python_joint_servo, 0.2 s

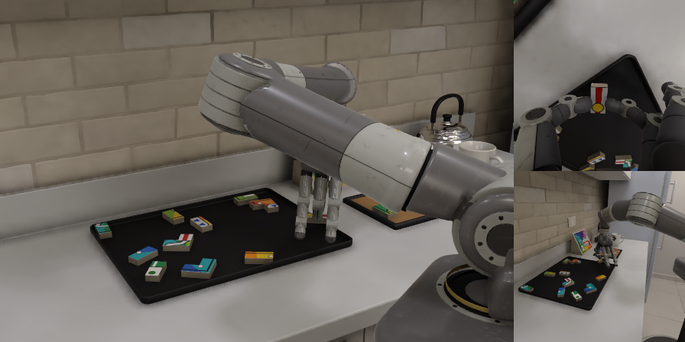R joints -15 70 -83 104 45 99 126, 502 -308 44, 4 6 -100, -46 89 3, 19, tips 0 -23 158, 30 110 168, 0 19 160, -30 113 167. Torso joints 770. Base. Camera -93 733 562, 55 -76 -33, -81 -58 -1
arm.servo_j([-0.268, 1.225, -1.452, 1.815, 0.779, 1.725, 2.205])
arm.gripper.move(0.019)
arm.move_thumb(0.000, -0.023, 0.158)
arm.move_index(0.030, 0.110, 0.168)
arm.move_middle(0.000, 0.019, 0.160)
arm.move_ring(-0.030, 0.113, 0.167)
torso.move(0.770)
base.move(0.000, 0.000, 0.000)

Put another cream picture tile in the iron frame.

arm.servo_j([-0.190, 1.190, -1.428, 1.773, 0.736, 1.723, 2.121])
arm.gripper.move(0.004)
arm.move_thumb(0.000, -0.020, 0.157)
arm.move_middle(0.000, 0.016, 0.159)
arm.move_ring(-0.030, 0.116, 0.164)
base.move(0.000, 0.000, -0.001)
